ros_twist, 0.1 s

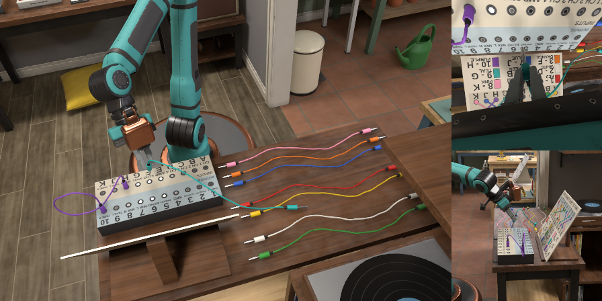R 508 -4 965, 47 34 -82, -57 82 1, 12. Camera 1148 280 1726, -67 -7 -74, -5 100 -6

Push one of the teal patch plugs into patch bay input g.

twist: {linear: {x: -0.052, y: -0.131, z: -0.092}, angular: {x: 0.34, y: -0.68, z: -0.64}}
gripper: {position: 0.000}
